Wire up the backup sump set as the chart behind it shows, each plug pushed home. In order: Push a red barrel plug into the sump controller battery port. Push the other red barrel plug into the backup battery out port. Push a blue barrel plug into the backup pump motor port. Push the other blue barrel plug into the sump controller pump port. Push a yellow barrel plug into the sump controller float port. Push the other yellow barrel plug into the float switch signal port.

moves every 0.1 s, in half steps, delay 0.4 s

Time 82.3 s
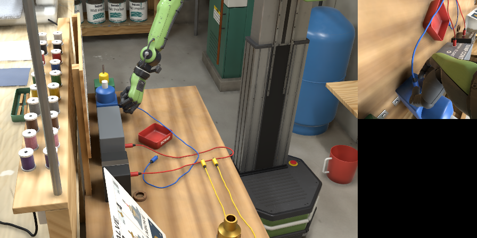C532 R448722627426565517519544412012t518527606i517566607m506544574r490540566e504618671

R515462506495522526500
R512464506492522529500
R509466505492522529500
R508468504492524529500
R507470502494526528500
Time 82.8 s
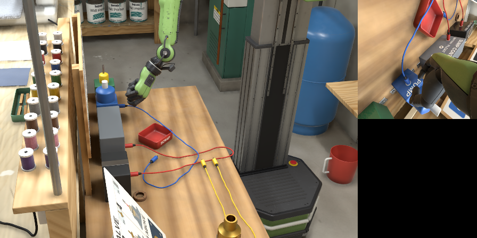C532 R454711627420551532493545411012t518527606i517566607m506544574r490540566e501607663

R505470504494526525500
R504470502495528524500
R504470502495530524500
R501472502496530521500
R501472502497530520500
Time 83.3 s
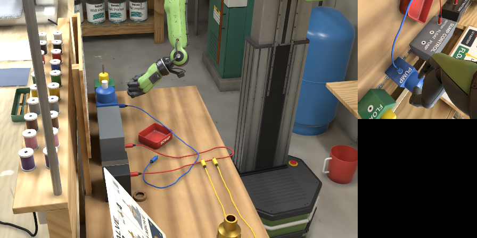C532 R455702629419534547463533413012t518527606i517566607m506544574r490540566e503613666

R500472503496532518500
R500472503496532518500
R500472503495532516500
R500472503497534515500
R498474504495534514500
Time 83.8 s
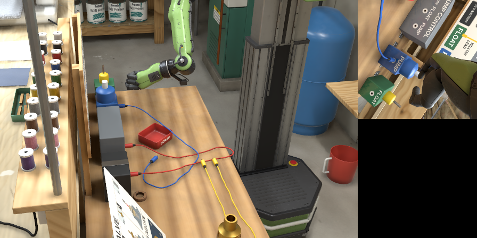C532 R456695630430522568435520427012t518527606i517566607m506544574r490540566e506624666

R497474502494532515500
R497476502493530513500
R498480504495526509500
R498484504496520508500
R500488503496514505500
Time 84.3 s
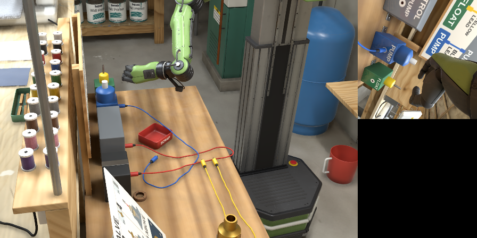C532 R457688632451517585414506450012t518527606i517566607m506544574r490540566e510631660

hold
hold
R500498500
hold
hold
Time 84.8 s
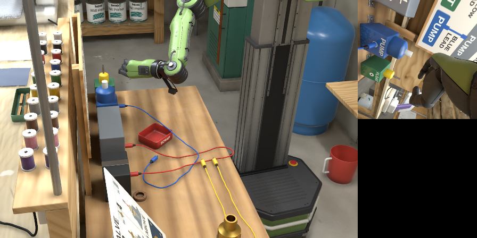C532 R457684632465518592406499465012t518527606i517566607m506544574r490540566e512633655

hold
R498498501
hold
R500498500500500500500
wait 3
B505500497
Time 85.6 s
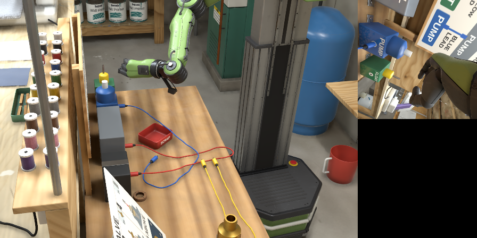C532 R456684632465518592407499464012t518527606i517566607m506544574r490540566e512633655

B513500493
B522500487
B531499482
B540499477
R500500500 B548499474
B555498470
B560498466
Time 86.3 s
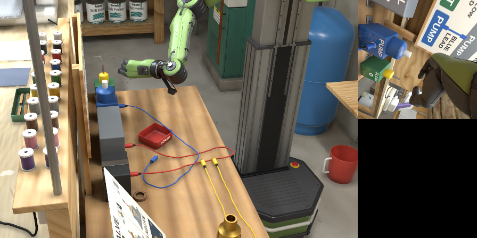C532 R457684630467518593406499466012t518527606i517566607m506544574r490540566e513633651

B564498465
B568498464
R500500500 B571497461
B571497461
B570497463
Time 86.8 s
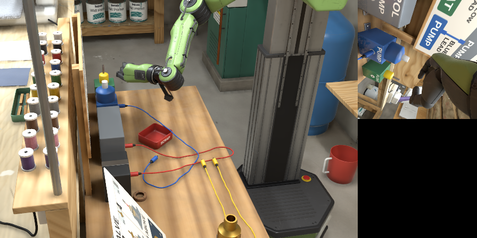C532 R457684620478518596402499478012t518527606i517566607m506544574r490540566e515633635

B568498465
B565498466
B561498467
B557498469
B550498473
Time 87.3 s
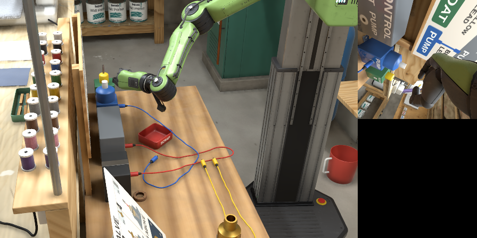C532 R456684609491518598400499491012t518527606i517566607m506544574r490540566e516633614

B542499478
B533499483
R501498502 B524499487
B516499491
hold
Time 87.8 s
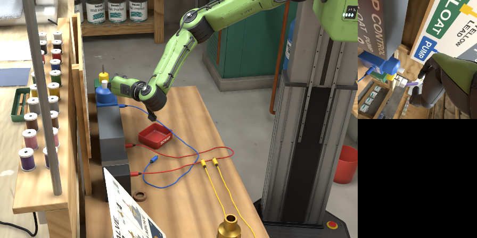C532 R454684599502518598400499503012t518527606i517566607m506544574r490540566e514633598

hold
hold
hold
hold
hold
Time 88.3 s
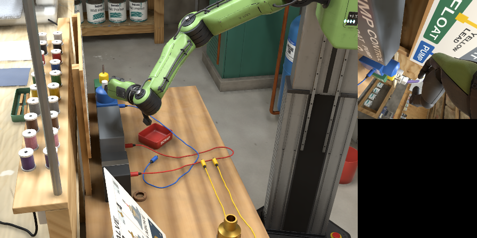C532 R453684594505518598400499506012t518527606i517566607m506544574r490540566e513633593

B500500500
R501510502e500510500
R501526502e500526500
R500542500e500540500
R499550498e502548499
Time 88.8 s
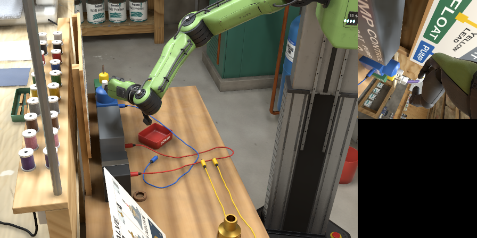C532 R453684595506518598400499506012t518527606i517566607m506544574r490540566e513633594

R499552498e502548499
R500546497e500546500
R502532499e497538500
R500514500e497518500
R500502500
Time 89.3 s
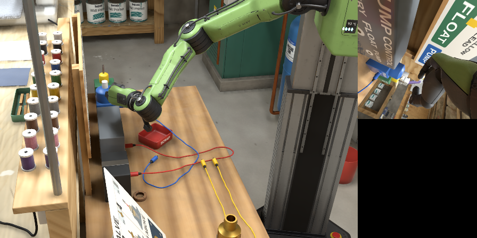C532 R453693595505519598400499506012t518527606i517566607m506544574r490540566e513643593

hold
hold
hold
R501498504503508498500
R503494510505516496500
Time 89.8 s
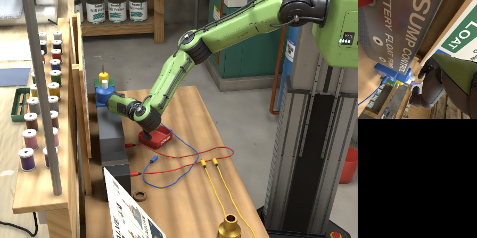C532 R453699595505518598400499506012t518527606i517566607m506544574r490540566e513647593

R505490514505526494500
R509488515507532490500
R515488513506534488500
R521490511505532486500
R526494508503532485500
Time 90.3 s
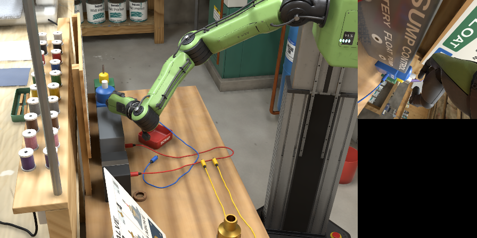C532 R454698597517515597401501517012t518527606i517566607m506544574r490540566e513649590

R528496504501532482500
R529500498497530480500
R529504495496528478500
R531508491492526476500
R533510487490524475500
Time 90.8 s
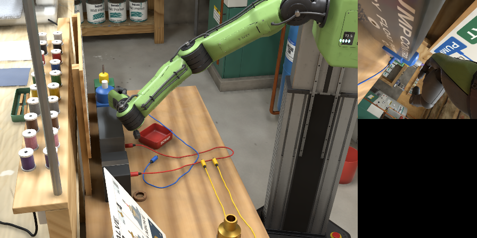C532 R460695599544508589411512543012t518527606i517566607m506544574r490540566e513651580

R535510480489522476500
R537510476488522474500
R541508471488522474500
R544508469485520474500
R545508463485520474500
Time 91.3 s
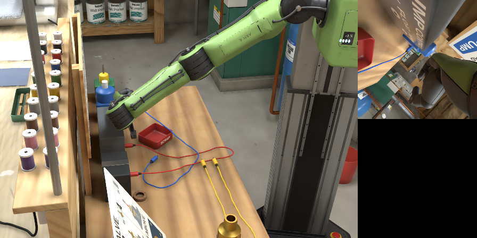C532 R469697597565501576428533562012t518527606i517566607m506544574r490540566e513651567

R546506455483518475500
R537504436479512479500
R526502419473506485500
R515500405475502497500
R507498404478502507500
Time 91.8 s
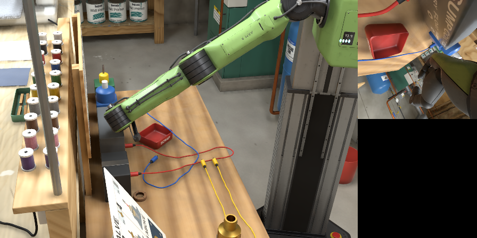C532 R481699588578492562452556568012t518527606i517566607m506544574r490540566e513648555

R505504428492508519500
R507512460505512526500
R505514486514514527500
R503514500516514528500
R500516503515512526500
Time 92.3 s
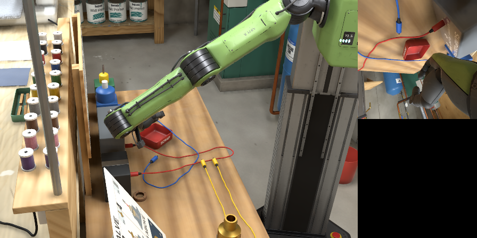C532 R486700566580500560458571556012t518527606i517566607m506544574r490540566e514641543

R496514498510508523500
R496510498505506516500
R497506500504504512500
R497504500
hold
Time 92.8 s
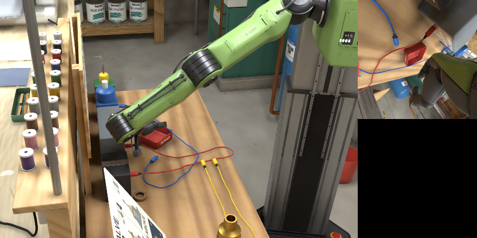C532 R487704562585515551449552569012t518527606i517566607m506544574r490540566e515642542

R500500500
hold
hold
hold
hold
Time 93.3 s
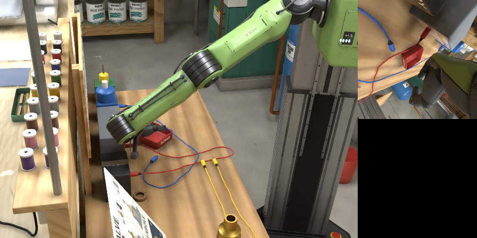C532 R486706562585520550447547571012t518527606i517566607m506544574r490540566e515643542

R502500499
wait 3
R500506500499496498500
R503514500499494498500
R504520499506500511500
R504524499513508523500
R503534498514506532500
R501544494513500533500
R497548492510492533500
R493546490508488534500
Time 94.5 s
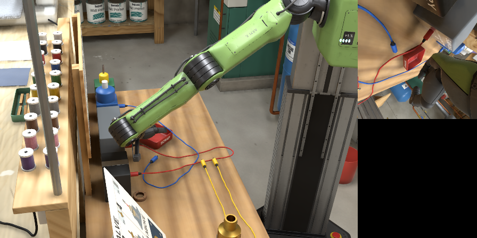C532 R487709562583523551445543571012t518527606i517566607m506544574r490540566e517645542

R490544490504484532500
R488540491499480531500
R488534491498478530500
R490530493495478529500
R492528493492482526500
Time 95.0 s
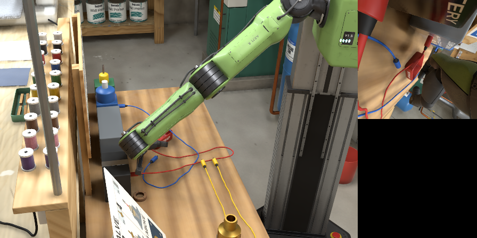C532 R486721560571542557432517571012t518527606i517566607m506544574r490540566e523657548

R491528495490486523500
R491530495488490517500
R491532495490494510500
R495526496494498505500i500500501
R498516497496498501500
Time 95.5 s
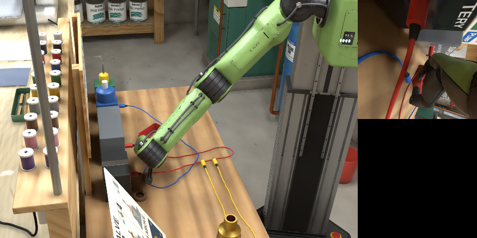C532 R482730559546561565418501557012t518527606i517566607m506544574r490540566e527666561

R499508498
R500504500498500501500
Ri500500499
hold
hold
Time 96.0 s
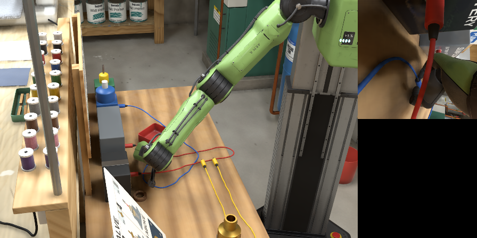C532 R481736558539568562416500554012t517528606i517566608m506544574r490540566e528667562

Rt501504501i500496501
hold
Rt501504500i500495500
Rt501503500i501495500
Ri501495500
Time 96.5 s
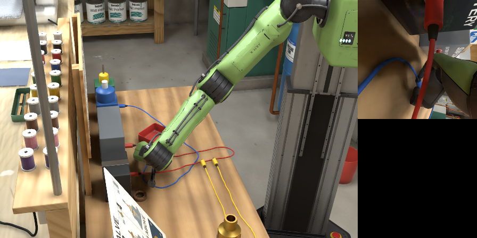C532 R480736558539569562416499554012t516528606i517566607m506544574r490540566e528667562

Rt501502500i501495500
Rt501502500i501495500
Rt501502500i501495500
Ri500494500
R504506499t500501498i500497498m500500499r500500499
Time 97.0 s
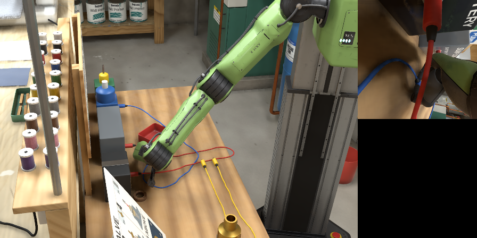C532 R480736558539569562416499554005t517533606i518562608m506544574r490540566e528667562

Rt501505497i501494496m500500497r500500497
Rt501508496i502491495
Rt501507497m500500497r500500497
Rt501508497m500500497r500500497
Rm500500497
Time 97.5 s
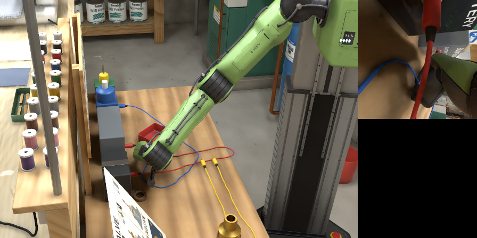C532 R480736558539569562416499554003t517534606i518560608m506544574r490540565e528667562

Ri502490496m500500497r500500497
Rm500500497
R502502499t501510495i502488494m500500497r500501497
R502488499504496499500t502517490i503482489m500500497
R502470499506492501500t503520488i504479486m500501498
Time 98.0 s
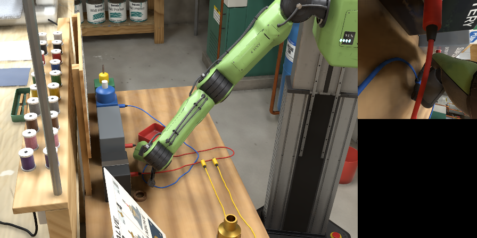C532 R480736558539569562416499554002t517535606i518560608m506544568r490540561e528667562

R497456500505484504500i504480487m500501498r500501499
R496456501502474503500t502516491i503483490m500501498r500501498
R497462502500468503500t501511494i502488493m500501498
R496470501500466503500t501512493i503487492r500501499
R496476501500464500500t501512494
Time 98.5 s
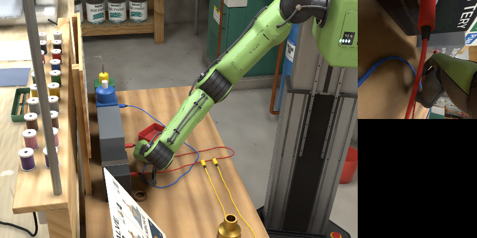C532 R480732558535567565414497550002t518535606i519559608m506544564r490541557e527667567

R497482500500464497500t501510495i499489493
R497486500501464494500
R496490498501464494500
R496490498502464493500t504510496m500499501
R496492498505464494500
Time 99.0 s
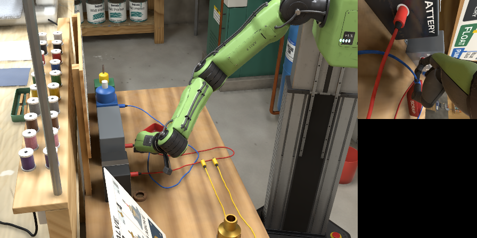C532 R478724558513568572402495521000t516536605i527557608m506546562r490543555e524664583

R496492498505466494500
R497494500507466492500
R497496500507466492500
R497496500508466491500
R496496498510466493500
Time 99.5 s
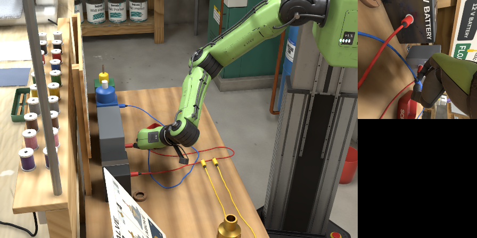C532 R476720558490566575401502485002t519534607i518558608m506545563r490543555e521659593

R498496497510466493500
R499496498511466491500
R497498500512466493500
R497498500512466493500t500511494i502490494
R499498498512466493500
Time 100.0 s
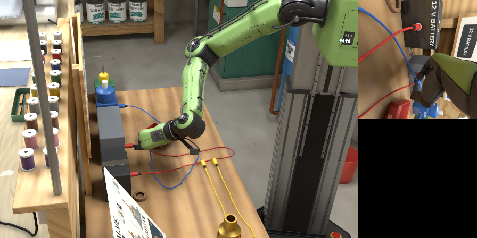C532 R474719558472562574410510458002t519534607i518558608m506545563r490543555e518652599

R499498498512468493500
R497500500512468493500
R497498500515468493500
R499498498515468493500
R499500498515468493500
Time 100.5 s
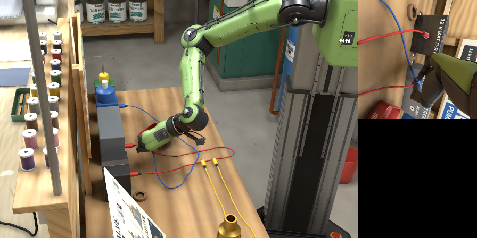C532 R473718558454556569428522434002t519534607i518558608m506545563r490543555e515644603

R499500498515468493500
R497500500515468493500
R497500500515468493500
R497500500515468493500
R497500500515468493500
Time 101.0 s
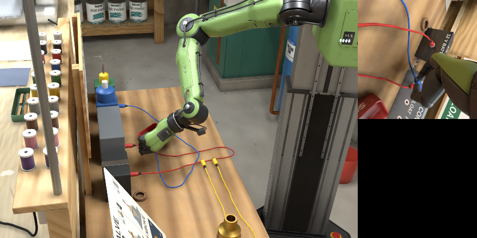C532 R471717557437550560452536420002t519534607i518558608m506545563r490543555e510635604

R500500500515470493500
R500502500515474493500e477450460
R498502501512478493500e480458457
R498502501511484494500e486470465
R501500502506492498500e494486482
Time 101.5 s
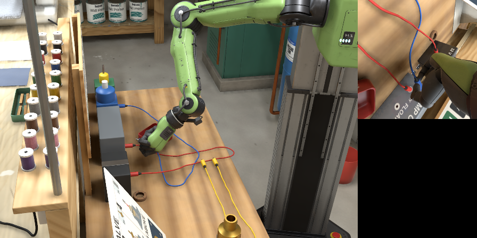C532 R470717556423546544482551416002t519534607i518558608m506545563r490543555e504622599

hold
hold
Rt499510494
hold
R500490500e500490500
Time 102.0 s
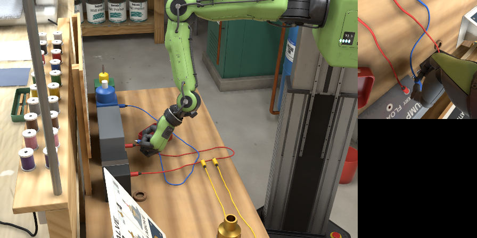C532 R470717556419545538494558418002t519534607i518558608m506545563r490543555e501616592

R501472502e500472500
R501456502e496450485
R500448500e489430456
R500446500e490432457
R500454500t500512494i502489494e500456503
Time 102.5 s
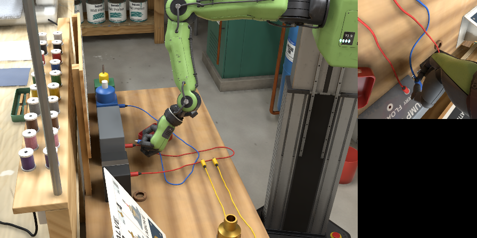C532 R470716556419545538494557418002t518534606i518558608m506545563r490543555e501613591

R500468503t500511494i502490494e513492550
Rt501510495
R501498502t501511494i502488493
Rt501510495i502489494
hold
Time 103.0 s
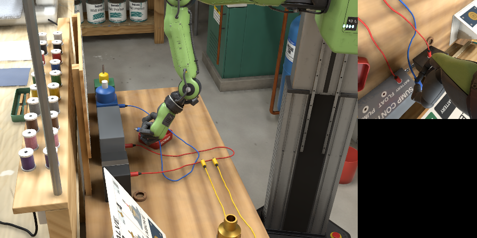C532 R469703555419545538494558419002t517534606i518559608m506545563r490543555e501600590

hold
hold
B499500500
B491500501
B478500504
